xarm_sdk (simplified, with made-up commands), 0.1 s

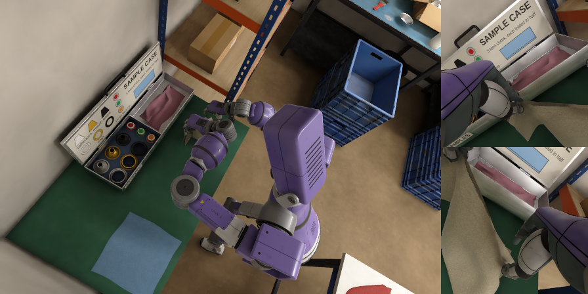R 433 -323 54, 1 0 -100, 99 -12 1, 26, tips 15 18 125, 15 75 126, 6 44 74, -10 40 66. L 480 -180 133, 20 -2 -98, -98 8 -20, 0, tips 18 -41 124, 22 -54 127, 5 -49 124, -13 -47 121. Base. Camera 366 356 1175, -4 -45 -89, -87 -42 25
right.set_servo_cartesian([432.9, -322.8, 53.9, 179.6, 0.0, 83.0])
right.set_gripper_position(231)
right.move_thumb(15.2, 18.1, 124.8)
right.move_index(15.3, 74.9, 125.8)
right.move_middle(6.2, 43.5, 74.2)
right.move_ring(-9.7, 40.2, 66.2)
left.set_servo_cartesian([479.6, -179.8, 132.5, -168.4, 0.0, -94.5])
left.set_gripper_position(0)
left.move_thumb(17.8, -41.1, 124.5)
left.move_index(22.3, -54.1, 126.8)
left.move_middle(4.5, -49.0, 124.5)
left.move_ring(-12.5, -46.8, 121.4)
base.move(0.0, 0.0, 0.0)

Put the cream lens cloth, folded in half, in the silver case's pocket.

right.set_servo_cartesian([432.5, -321.5, 52.3, 179.6, 0.0, 83.0])
right.move_index(15.2, 75.1, 125.8)
right.move_middle(6.4, 43.5, 74.5)
right.move_ring(-10.5, 40.2, 65.8)
left.move_thumb(21.5, -83.7, 97.5)
left.move_index(18.2, -24.0, 111.1)
left.move_middle(4.9, -38.3, 118.1)
base.move(-0.1, 0.0, 0.0)
